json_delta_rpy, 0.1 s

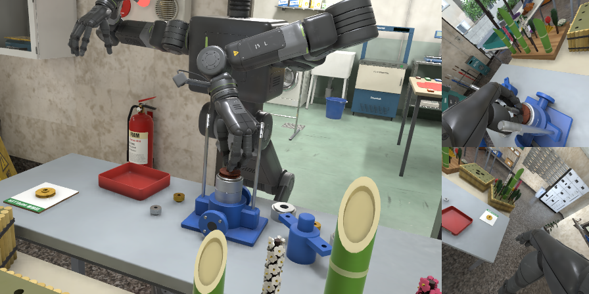R 291 -340 323, 0 0 -100, 100 0 0, 96, tips 15 -12 123, 21 106 124, 4 106 125, -13 107 122, -28 104 102. L 463 247 154, 0 0 -100, -40 -92 0, 9, tips 15 -34 124, 24 -58 126, 6 -58 125, -10 -40 63, -21 -39 57. Base. Camera 1181 615 455, -83 -46 -31, -50 86 7

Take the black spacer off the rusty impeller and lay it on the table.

{"left": {"position": {"x": -0.1, "y": -0.2, "z": 1.3}, "grip": 0.00, "ring": {"ring_x": 0.0, "ring_y": 0.1, "ring_z": -1.3}}}
